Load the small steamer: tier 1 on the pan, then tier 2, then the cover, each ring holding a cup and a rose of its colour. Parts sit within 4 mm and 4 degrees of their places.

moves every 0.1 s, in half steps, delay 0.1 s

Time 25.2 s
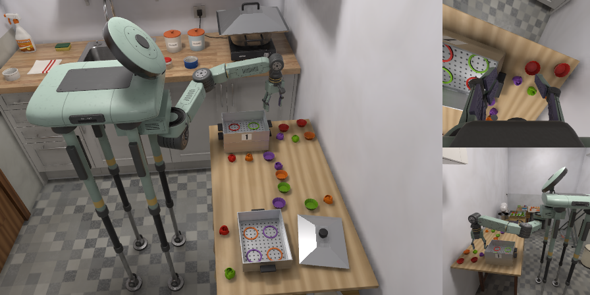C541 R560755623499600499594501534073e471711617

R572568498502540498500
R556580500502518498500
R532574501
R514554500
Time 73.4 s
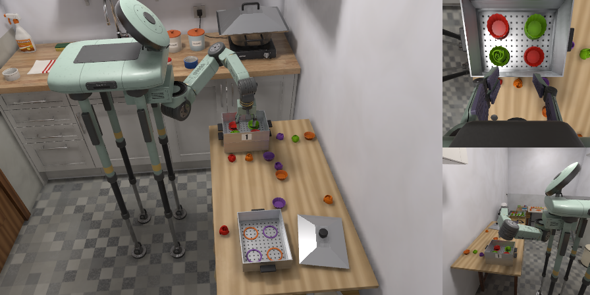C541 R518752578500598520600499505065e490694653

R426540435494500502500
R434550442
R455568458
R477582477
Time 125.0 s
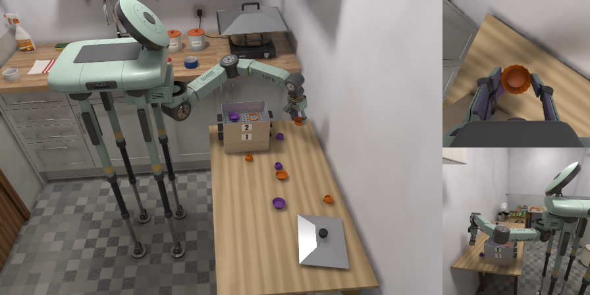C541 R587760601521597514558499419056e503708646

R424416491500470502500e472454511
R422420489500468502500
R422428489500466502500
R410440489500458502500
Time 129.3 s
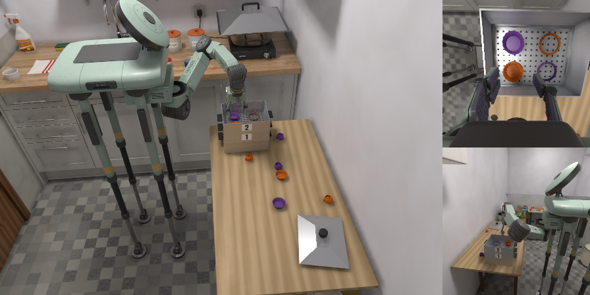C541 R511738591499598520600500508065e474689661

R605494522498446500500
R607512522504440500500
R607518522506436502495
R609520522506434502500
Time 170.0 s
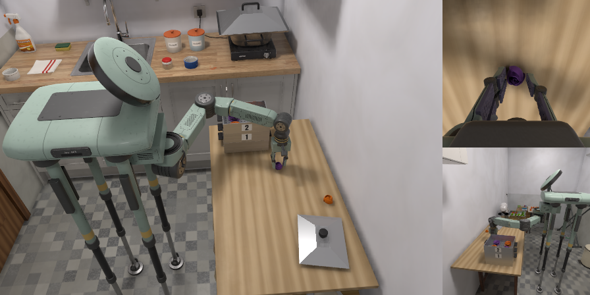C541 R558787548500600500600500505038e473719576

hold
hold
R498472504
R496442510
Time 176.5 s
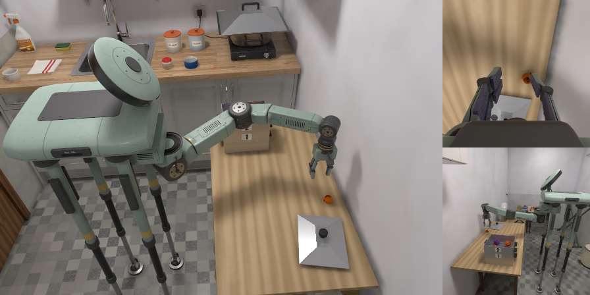C541 R597765505499600500600501505056e514710540

R536544451
R519538477
R506524492
hold
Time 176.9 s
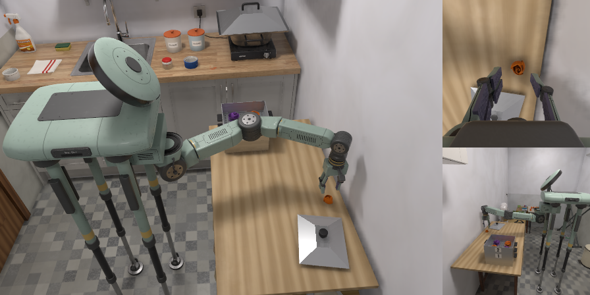C541 R605774494499600500600501505056e521715528

R502502500
hold
hold
hold
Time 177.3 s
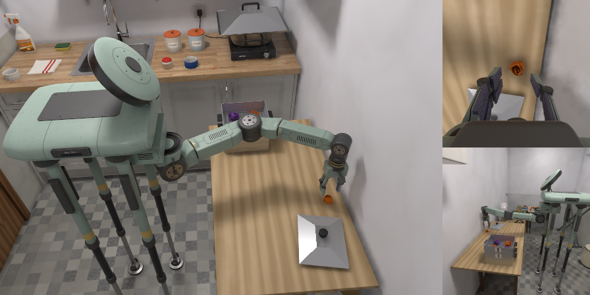C541 R605775494500600500600500505056e521716528

R504528498
R508556496500500500497
R506566496
R504550496500500500492
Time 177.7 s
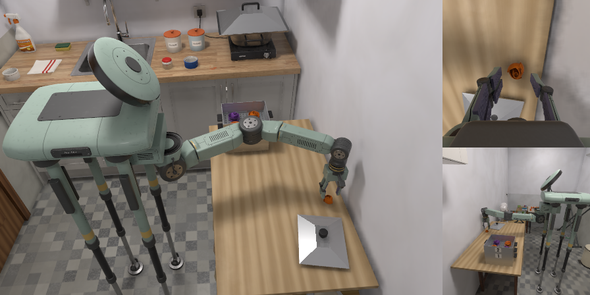C541 R606782493500600500600500505055e522719527

R500526500
R500512500
hold
hold
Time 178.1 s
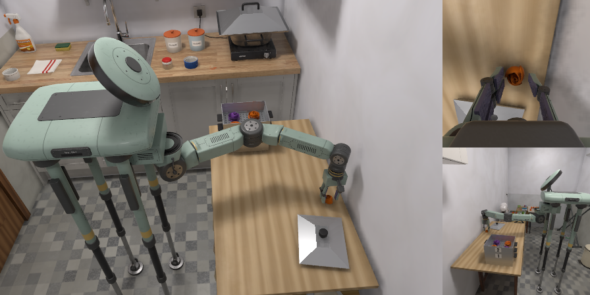C541 R606787493500600500600500505048e522722527

R500500500500500500485
hold
hold
hold
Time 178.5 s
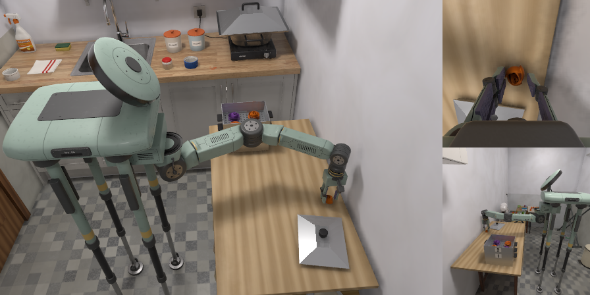C541 R606787493500600500600500505042e522722527

hold
hold
hold
hold
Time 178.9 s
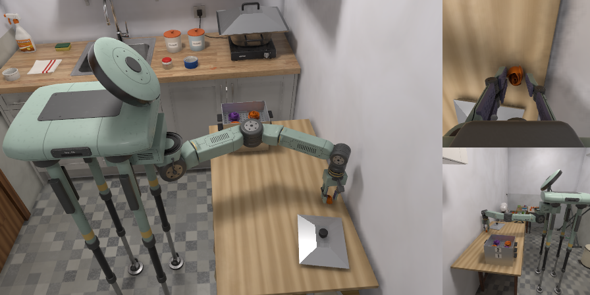C541 R606787493500600500600500505036e522722527

hold
R500486500
R500474500
R500466500
R500472500
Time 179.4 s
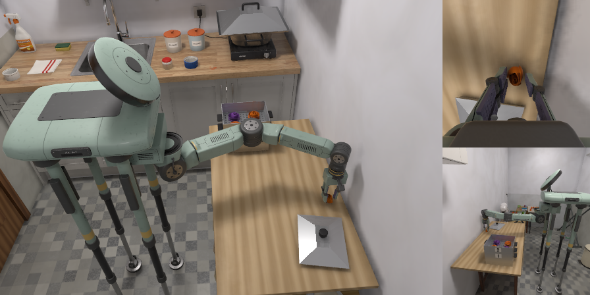C541 R606785493500600500600500505035e522721527

R500482500
hold
hold
hold
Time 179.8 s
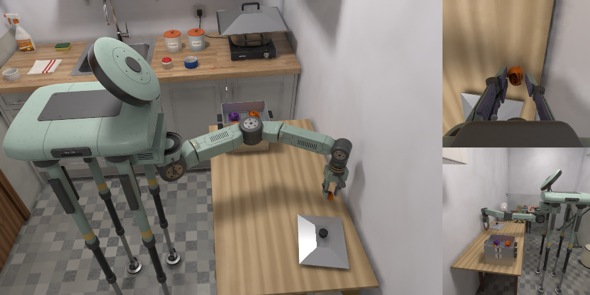C541 R606781493500600500600500505035e522719527

B497503500
B491510500
B483518499
B480521499
B484517499
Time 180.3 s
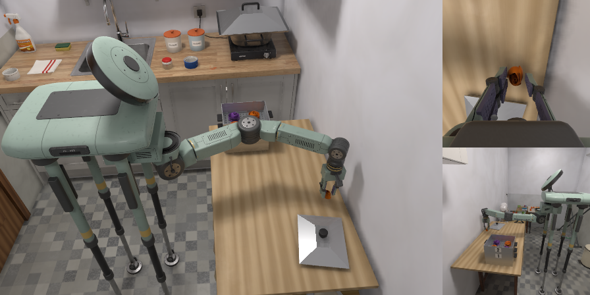C541 R603781496500600500600500505035e519719530

hold
hold
hold
hold
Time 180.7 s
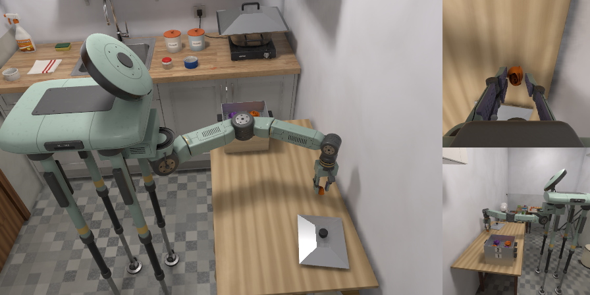C541 R598781500500600499600500505035e514719534

hold
hold
hold
hold
R492474510
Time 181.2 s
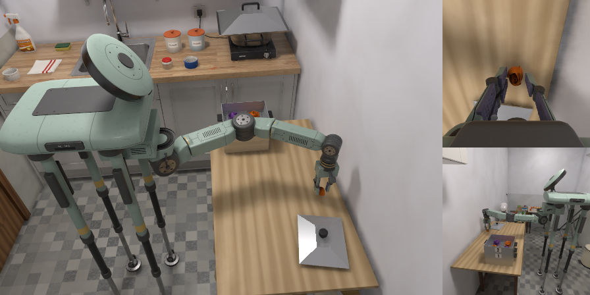C541 R599781500500600500600500505035e515719534

R479448521
R459436541
R440440560
R430448572
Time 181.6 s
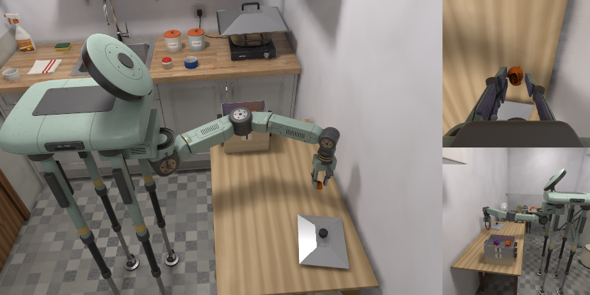C541 R594773504500600500600500505035e511714540

R424452578
R422456576
R422460576
R422458578
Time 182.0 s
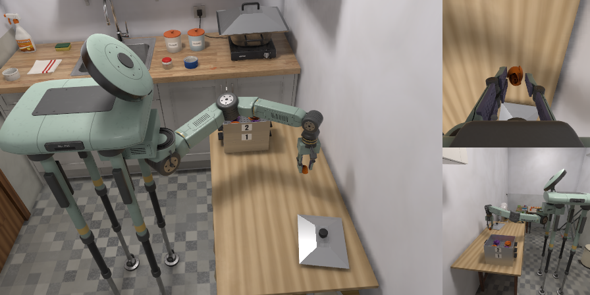C541 R580763519501600500600499505035e497707558

R424458578
R426458576
R424458578
R422458578
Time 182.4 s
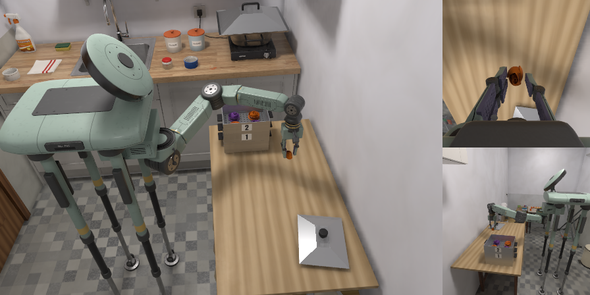C541 R564754535500600500600500505035e481702571

R424458576
R424458578
R426458576
R424460576
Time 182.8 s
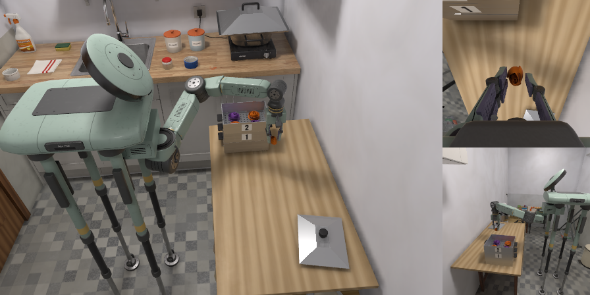C541 R548746550500600499600500505035e463699579

R422458578
R424462578
R423462580
R424466576
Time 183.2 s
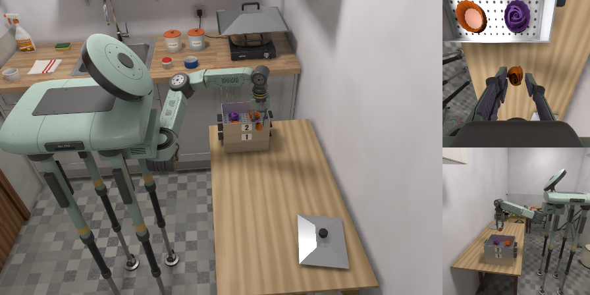C541 R532737566500600499600500505035e445697583

R422470578
R424486576
R426504574
R444536556
